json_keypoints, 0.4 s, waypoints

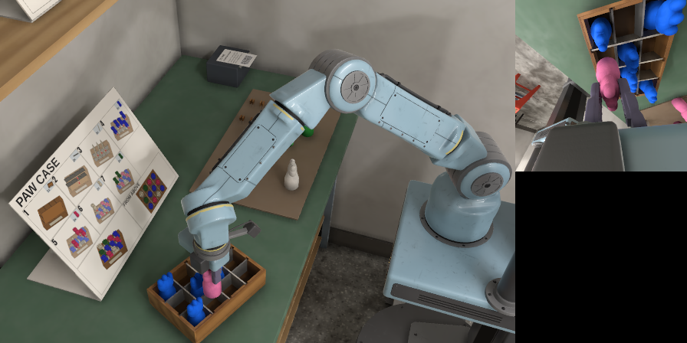R 508 385 946, 0 -1 -100, 92 -40 0, 23. Base. Camera 202 998 1866, 24 -69 -68, -94 -34 1
{"arm": {"points": [508.2, 385.4, 1066.1, 488.4, 393.4, 946.1, 527.4, 376.2, 946.1]}, "base": [0.0, 0.0, 0.000]}

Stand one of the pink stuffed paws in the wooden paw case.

{"arm": {"points": [508.1, 385.1, 1010.9, 490.6, 392.3, 890.9, 525.4, 377.0, 891.0]}, "base": [0.0, 0.2, 0.000]}
